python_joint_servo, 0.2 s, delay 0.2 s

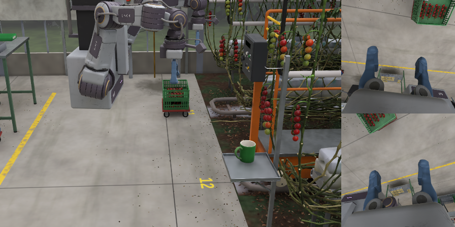R joints 167 1 -42 83 -69 -82 27, 333 -351 659, 0 0 -100, 0 -100 0, 72. L joints 155 1 -34 73 -69 -76 36, 402 312 619, 0 0 -100, 0 -100 0, 72. Torso joints 750. Base. Camera 401 -1612 1048, -6 92 -38, 100 6 0
right.servo_j([2.921, 0.022, -0.739, 1.443, -1.210, -1.429, 0.477])
right.gripper.move(0.072)
left.servo_j([2.699, 0.023, -0.600, 1.277, -1.199, -1.329, 0.627])
left.gripper.move(0.072)
torso.move(0.750)
base.move(0.000, 0.000, 0.000)

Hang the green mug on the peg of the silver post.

right.servo_j([2.921, 0.021, -0.739, 1.443, -1.210, -1.429, 0.478])
left.servo_j([2.699, 0.023, -0.601, 1.277, -1.199, -1.327, 0.626])
base.move(-0.038, 0.081, -0.198)
